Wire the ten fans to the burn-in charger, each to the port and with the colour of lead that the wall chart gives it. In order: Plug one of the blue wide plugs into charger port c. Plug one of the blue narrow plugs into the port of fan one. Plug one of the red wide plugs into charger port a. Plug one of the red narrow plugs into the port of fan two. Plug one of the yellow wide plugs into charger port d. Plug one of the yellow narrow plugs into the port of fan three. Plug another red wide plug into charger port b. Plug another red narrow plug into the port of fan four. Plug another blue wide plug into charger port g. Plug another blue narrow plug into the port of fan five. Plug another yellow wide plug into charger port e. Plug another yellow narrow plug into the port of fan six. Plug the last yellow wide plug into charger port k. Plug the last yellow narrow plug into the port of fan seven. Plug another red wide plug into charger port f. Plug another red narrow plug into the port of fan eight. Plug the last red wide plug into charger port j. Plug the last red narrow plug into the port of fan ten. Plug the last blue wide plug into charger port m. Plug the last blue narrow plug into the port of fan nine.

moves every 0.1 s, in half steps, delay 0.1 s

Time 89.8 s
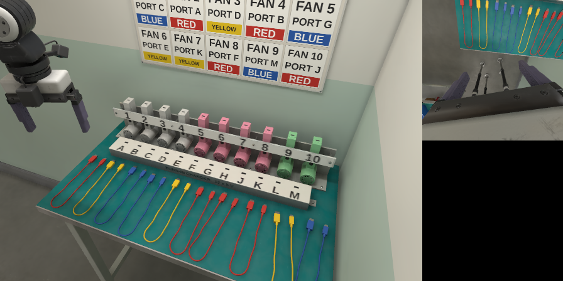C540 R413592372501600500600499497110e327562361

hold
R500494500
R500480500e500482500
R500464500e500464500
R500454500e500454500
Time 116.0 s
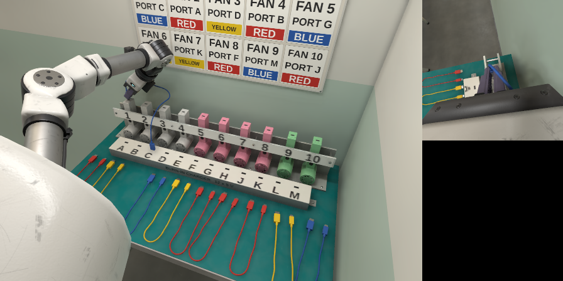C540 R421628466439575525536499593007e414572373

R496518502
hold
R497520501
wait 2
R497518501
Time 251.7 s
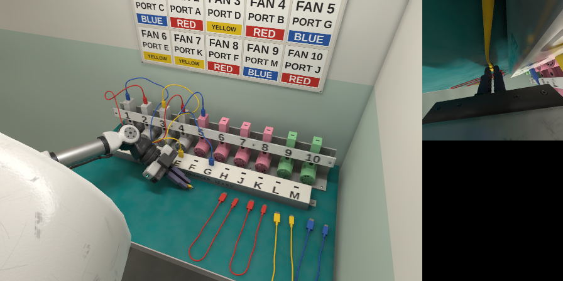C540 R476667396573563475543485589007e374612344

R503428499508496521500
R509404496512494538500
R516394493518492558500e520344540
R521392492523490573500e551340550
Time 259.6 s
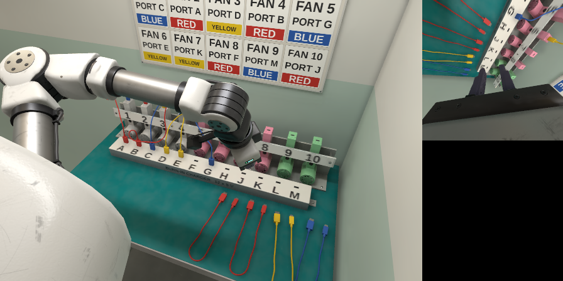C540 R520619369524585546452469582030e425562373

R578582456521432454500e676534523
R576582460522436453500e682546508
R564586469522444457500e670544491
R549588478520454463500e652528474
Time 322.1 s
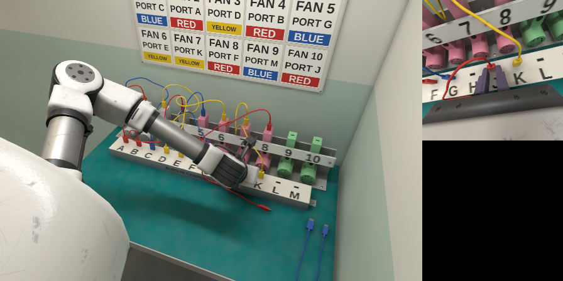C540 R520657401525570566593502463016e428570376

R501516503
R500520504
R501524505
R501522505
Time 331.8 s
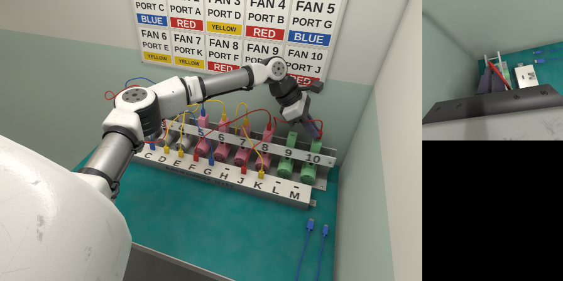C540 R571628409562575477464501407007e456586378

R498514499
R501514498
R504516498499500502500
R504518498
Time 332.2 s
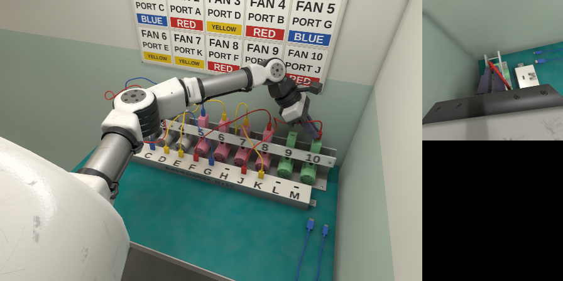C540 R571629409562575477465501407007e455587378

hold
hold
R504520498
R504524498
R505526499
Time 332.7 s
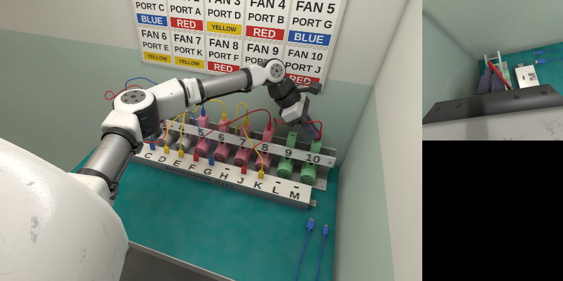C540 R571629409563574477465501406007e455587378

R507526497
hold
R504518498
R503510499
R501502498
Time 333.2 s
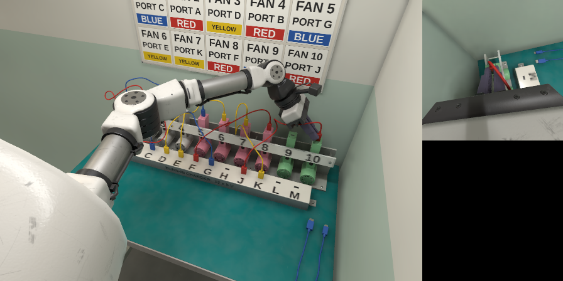C540 R571630409563574477465501406007e455587378

R501500498
hold
hold
R501500498500500500514
hold
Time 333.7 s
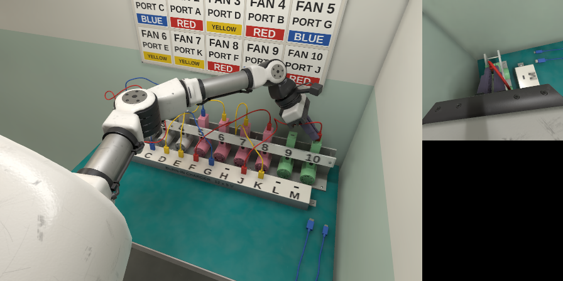C540 R571630409562575477465501406007e455587378

hold
hold
hold
hold
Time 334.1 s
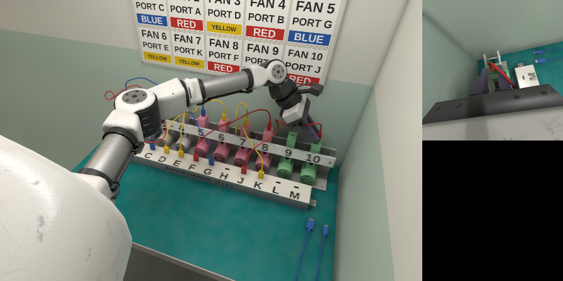C540 R571630409562575477465501406021e456587378

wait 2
R495486504504498505500
R490468508510496511500
R484438511523492524500
R481414512534488537500e526390481
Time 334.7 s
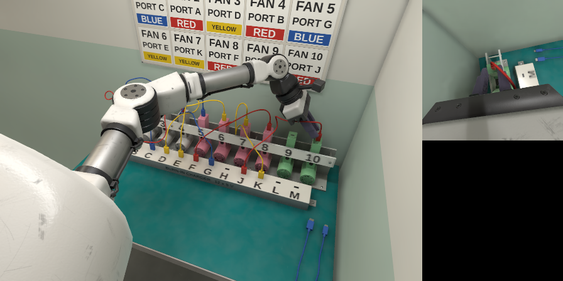C540 R569624410556581484467505406021e456579378

R484396504545482553500
R485398493552478560503
R481414465550484556503e563400447
R472440438541496548505e538452469
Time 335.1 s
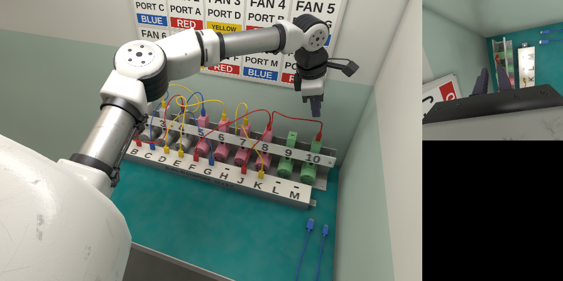C540 R566604408523595519473525407021e467554368

R462478413525514539500e503500499
R458500397513528529503e477518514
R452514386505536522500e467512515
R452518384504538521503e472518516
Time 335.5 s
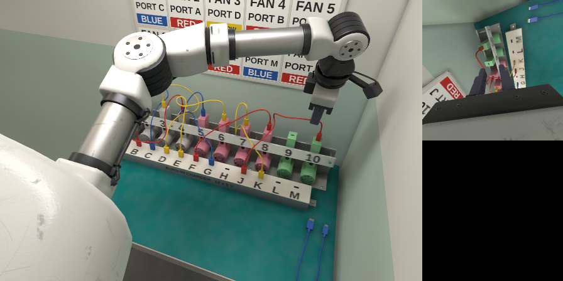C540 R558602388506595530454529416029e464554369

R452520386503540523500e481516512
R458528392504544521500e489510507
R475546410511556521500
R493566430519570519500
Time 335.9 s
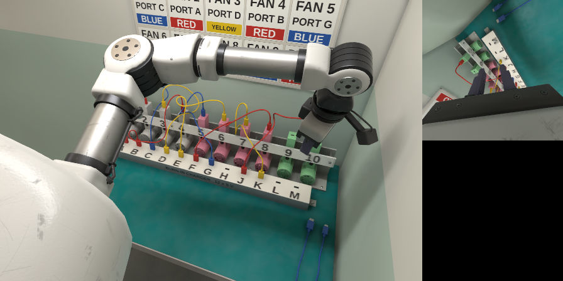C540 R550607367503594534427525437032e461556371

R513590452528584519500
R524602465537592520500
R530606469544594524500
R531604472547592526500
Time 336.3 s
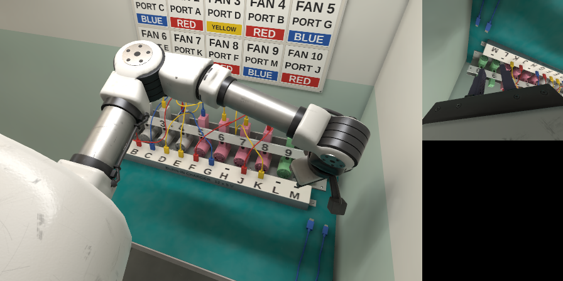C540 R554624360514586549403522489032e465558371

R530602478545580525500
R524600487540566520500
R519594495528548512500
R512584503518532504500
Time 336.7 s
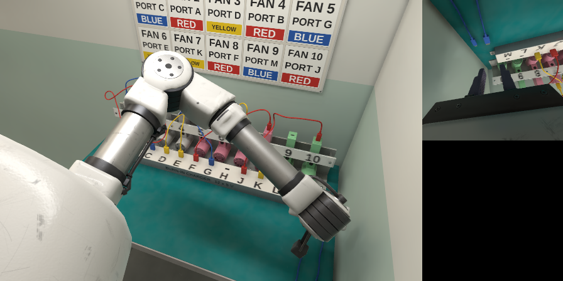C540 R560647356532572562411499546032e477564369

R507564507512520500500
R505542508507512500500
R502520504503506499500
hold
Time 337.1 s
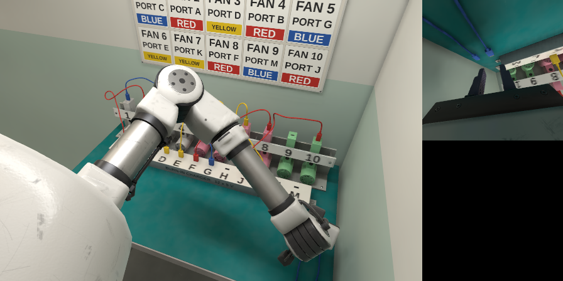C540 R561656357538568563417495555032e479570369

hold
hold
R503514507498500499500
R505530510495500497500e497516505
R508546517493500496500e499528506
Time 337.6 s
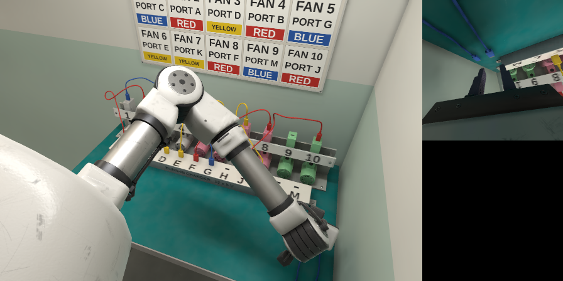C540 R561657358538568563417496555032e479571370

R510550518493502496500e499532506
R509540515
R506524509
R502510504
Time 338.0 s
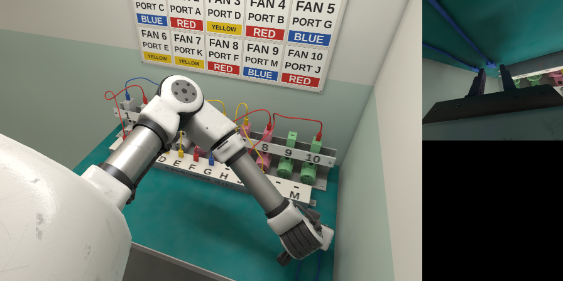C540 R563667361540570560417500556032e478577371

hold
hold
R500500500500500500468
hold
hold
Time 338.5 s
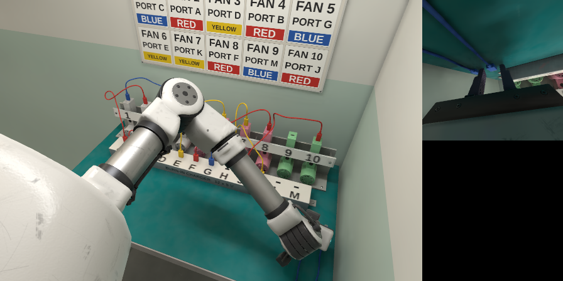C540 R563668362540570560417500556032e478577371

hold
hold
hold
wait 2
R500484500501502503500
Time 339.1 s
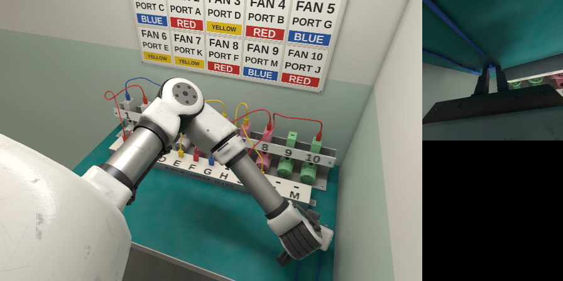C540 R563668362540569560417500556016e478577371

R497466501505508508500
R492448505514520520500
R483440508522534532500e485434491
R474446512531552549500e471448498
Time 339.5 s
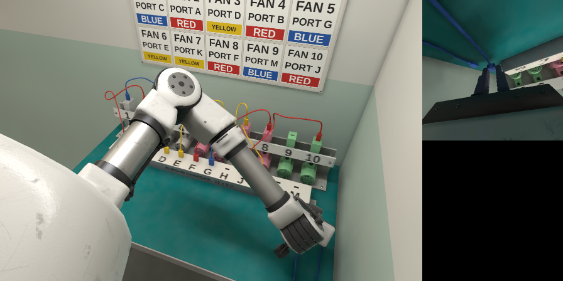C540 R562659362539569560426485566016e477568370

R465458516538562561500e460472508
R462468516541568567500e457490513
R460472515540570569500e458494512
R467478515539572571500e464492509
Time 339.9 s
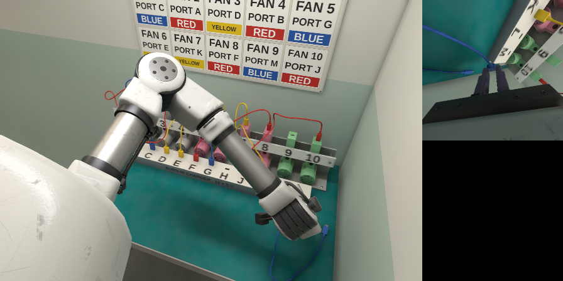C540 R554651365536570562478442578016e468564372

R478484517539572571500e474498508
R491492515538572572500e487506506
R498498515538572572500e499506502
R502500515537572574500e509498496
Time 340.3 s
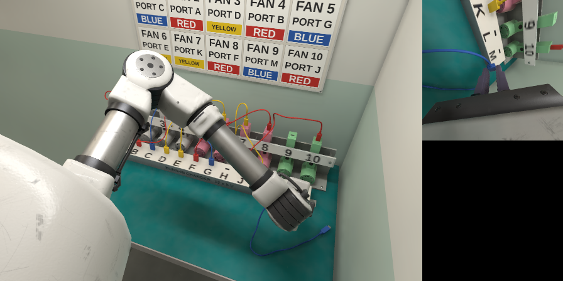C540 R551649368533570564547430554016e465564373

R504498516535572573500e510492495
R506498518534572575500e505498499
R505500522532572574500e501510503
R511506535531568573500e508500498
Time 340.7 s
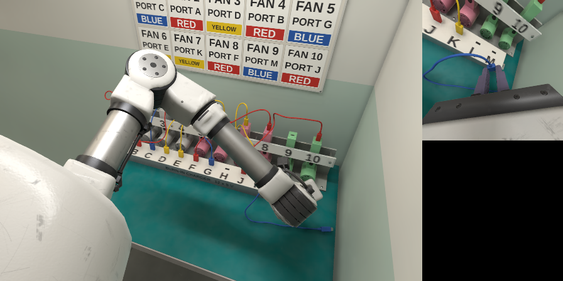C540 R552649372529570565592460503016e466564372

R518510551528564566500e508502498
R523514561521550550500e507508500
R522520560514532534500e506510501
R517516545508516517500
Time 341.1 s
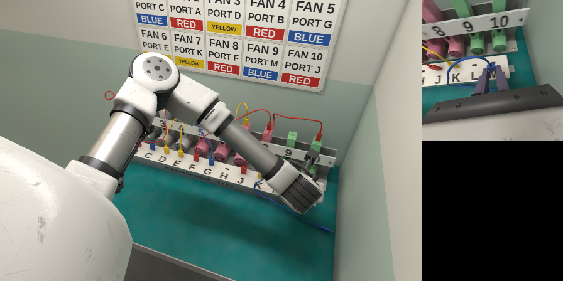C540 R556652384526570567594498466016e468565372

R510512525503506507500
R503506511
hold
hold
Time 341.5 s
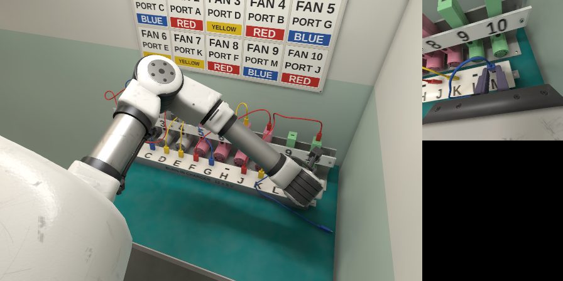C540 R557653387525570567593501464016e469566372

hold
R501504498500502500500
R503508499
R502512501499502502500
R502512501
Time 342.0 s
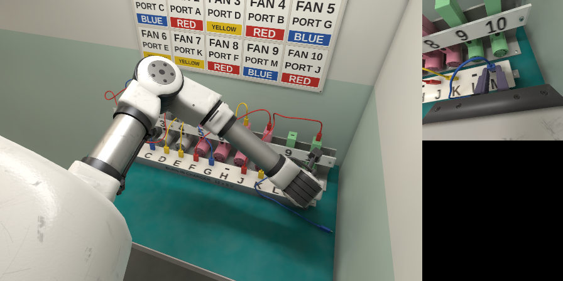C540 R558654387526570567593501463016e469566372

R500512500
R499510502
R498510503
R498510503
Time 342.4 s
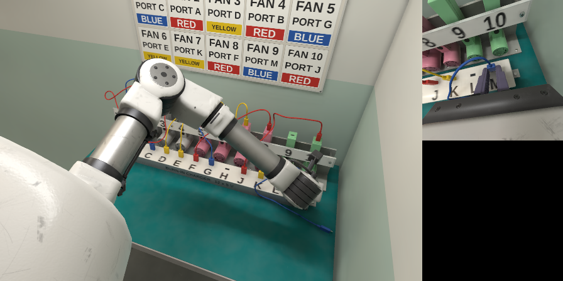C540 R558656387526570567593501462016e470568372

R501512503
R503514502
R503514502
R501514503
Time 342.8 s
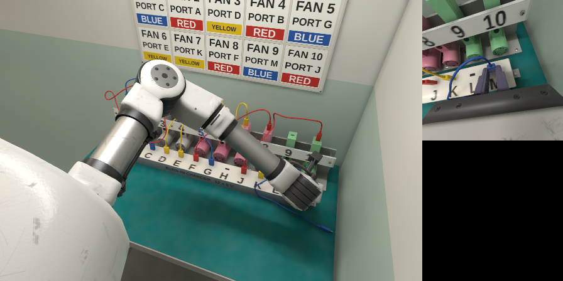C540 R558657387526570567593502463016e470568372

R501516503
R502520504
R502524504
R502526504
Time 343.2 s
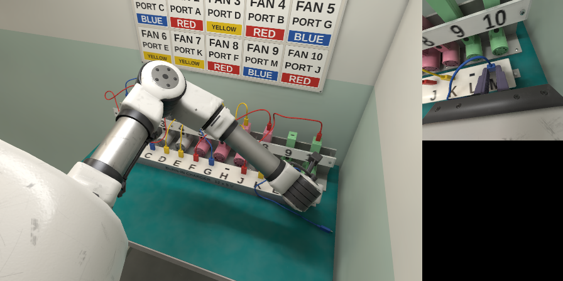C540 R558658387526570567593502463016e470569373

hold
R502516504
R502508501
R500500500
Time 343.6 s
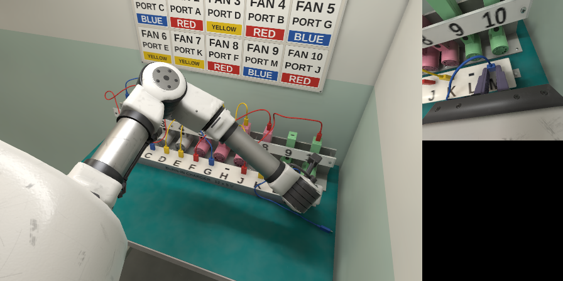C540 R558658387526569567593502463016e470569373

R499498497
hold
hold
R499498497500502500514
hold
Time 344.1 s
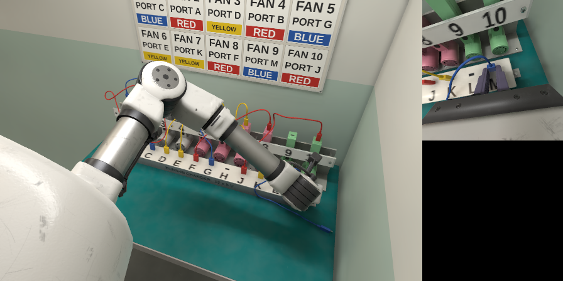C540 R558658387526570567593501463016e470569373

hold
hold
hold
R500498500
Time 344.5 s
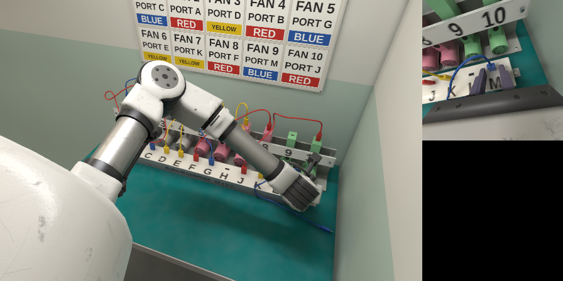C540 R558658387526570566592501462030e470569373

hold
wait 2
R497492493
R493482484499498502500
R488468467491494499500
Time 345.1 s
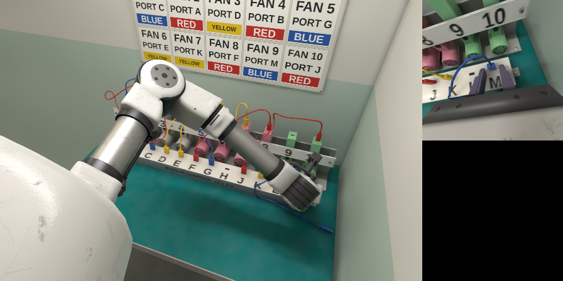C540 R557656385526570566593502462030e469567372

R482460454479488499496
R475460445461474499500
R477470439441460501493
R483480440428450496500
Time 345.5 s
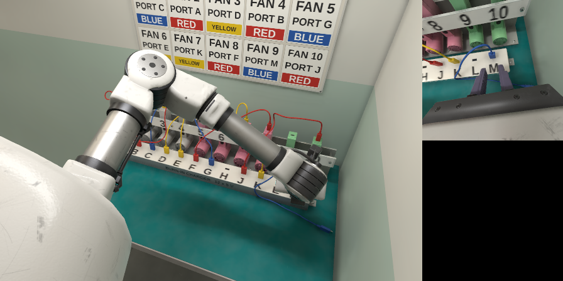C540 R553649375517585550598494479023e465563373

R492488444422446485500
R506498456424446467500
R523506467427448455500
R532512475426450448500
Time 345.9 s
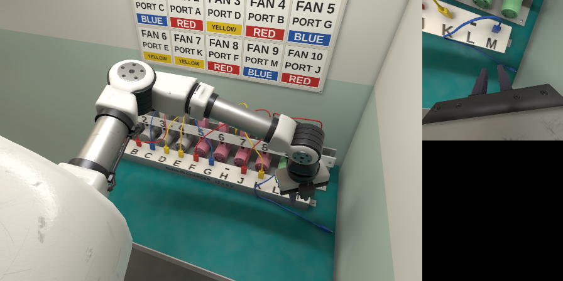C540 R553648366524597508594475523023e452574378

R535510477422450448500
R533510480417454452500
R535510481417458456500
R534520486428466461500
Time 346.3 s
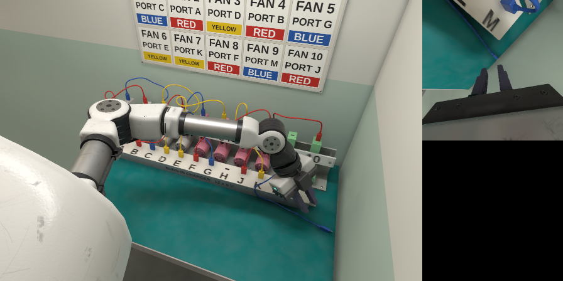C540 R560650361557577472570472566023e436601378

R533528488442472465500
R526530492466480472500
R518526494483488482500
R508514498494494491500
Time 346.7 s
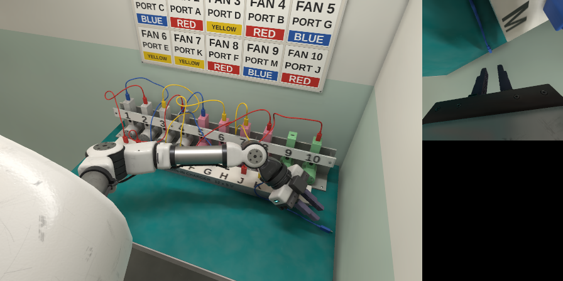C540 R565655360575554463554481582023e431622373

R503506499498498496500
hold
hold
R508514495
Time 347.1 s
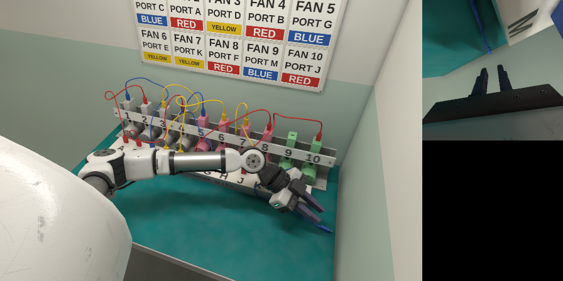C540 R566656360577553463553481583023e431624372

R516530493
R525546490501500503500
R529550492
R523538493
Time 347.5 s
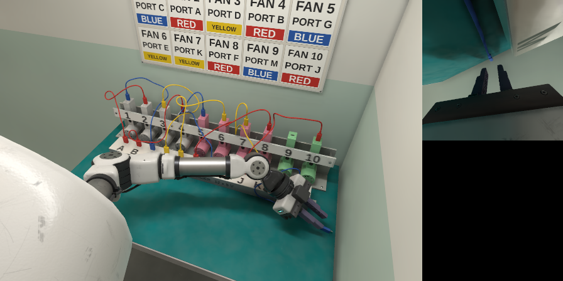C540 R570664358576554463553481582023e436627371

R512522496
R504508498
R501504498
hold
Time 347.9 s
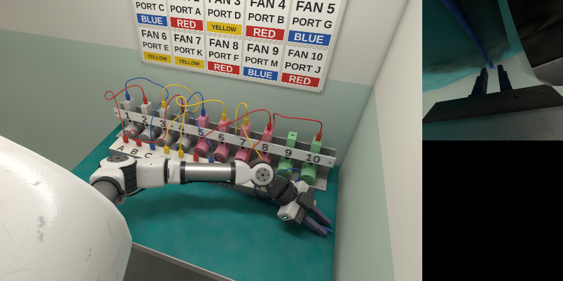C540 R572667357576554463553481583023e437628371

R500500500499500502477
hold
hold
hold
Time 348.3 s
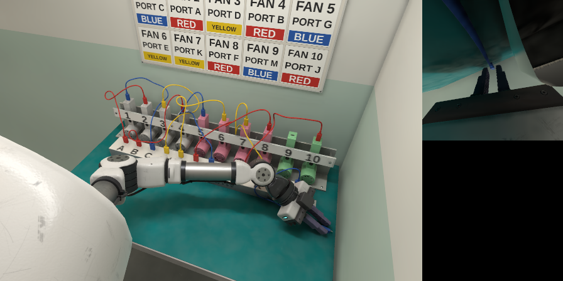C540 R572667357576554463553482583007e438628371

hold
hold
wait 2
R501484503502496501500
R500464504500488507500e493464515
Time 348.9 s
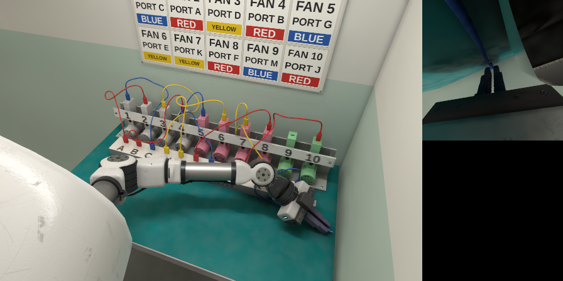C540 R572666357576554463553482583007e437627371

R492440509495474520500
R487428511486460534500
R478432513478450547500
R471446513471442555500
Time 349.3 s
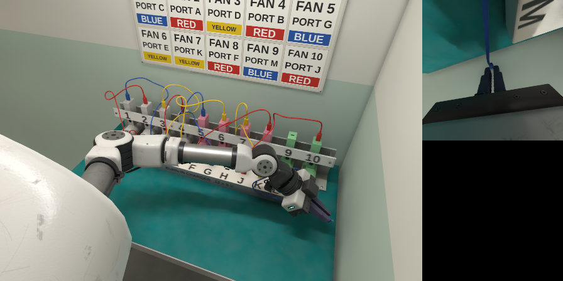C540 R569653359570567477533499594007e438606378

R465452516471430559500
R461450518471418562500
R458446519476410563500
R456444518482404560500
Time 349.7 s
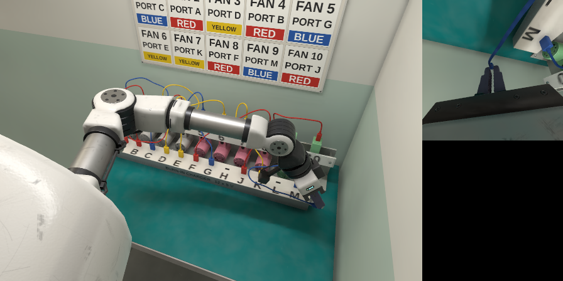C540 R562643363546589493475521595007e446581379

R456442518492400556500
R455440520499396551500
R460442523501396540500e551436475
R465446530499396525500e532474487
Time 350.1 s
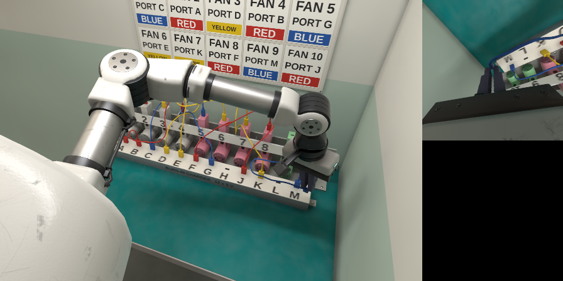C540 R553631367512599510415505553007e457561374

R476454544487398506500e498496499
R488458558474398489500
R496464568461400479500
R500466573455400475500
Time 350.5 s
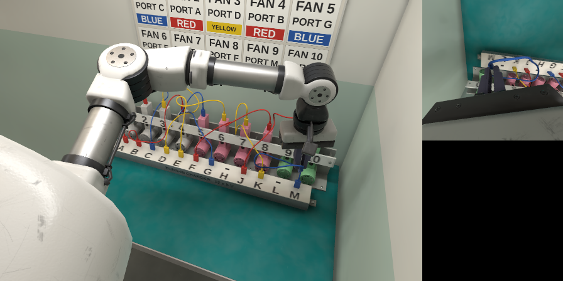C540 R550622377510599500402510483007e453561374

R503466575451404477500
R504466578448406482500
R507474589452416482500
R510486602462428481500
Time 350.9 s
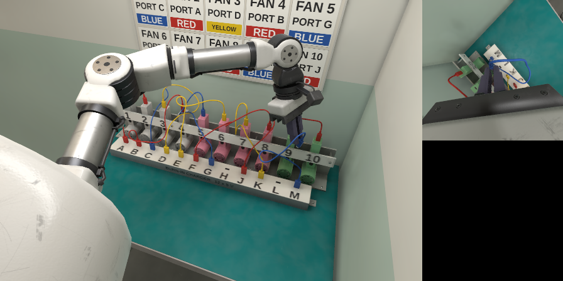C540 R550615394531593479435505424007e446568377

R513504604475442483500
R514520595486458484500
R513536571496474488500
R511548544500488493500
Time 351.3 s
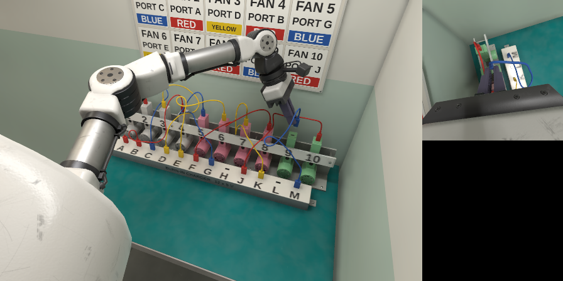C540 R553618412548585480462500407007e447575378

R507546523
R504536509
R501520505
hold
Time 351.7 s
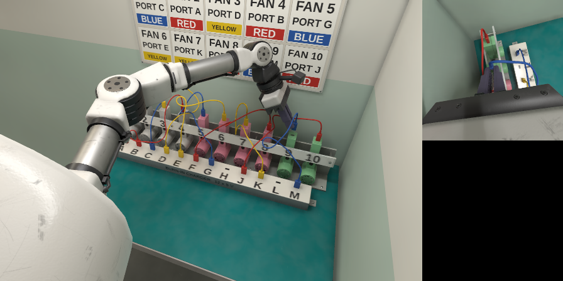C540 R554626416549585481464500407007e448579379

hold
R501500498500498500500
hold
R500500500500500500500
